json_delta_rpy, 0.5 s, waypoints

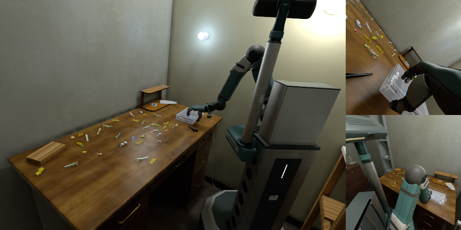R 387 352 788, 34 19 -92, 53 77 36, 61, tips 15 9 124, 20 85 125, 4 84 125. Base. Camera -823 637 1342, 91 -10 -41, -8 -99 8

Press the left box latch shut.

{"arm": {"position": {"x": 0.6, "y": -0.2, "z": -3.8}, "rotation": {"roll": -0.9, "pitch": 0.4, "yaw": 0.1}, "grip": 0.40, "thumb": {"thumb_x": 2.0, "thumb_y": 18.5, "thumb_z": 0.9}, "index": {"index_x": 1.2, "index_y": -2.5, "index_z": 0.1}, "middle": {"middle_x": 0.0, "middle_y": 0.2, "middle_z": 0.0}}}
